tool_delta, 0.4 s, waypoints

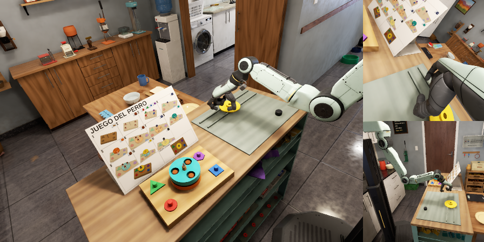R 133 605 867, 5 100 -3, -94 6 34, 29, tips 22 23 129, 22 89 130, 8 52 89, -13 48 79. Base. Camera 1590, -8 59 80, 99 13 0

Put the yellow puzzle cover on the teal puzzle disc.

R361492536490499509499t500500500i500500500m500500500r500500500
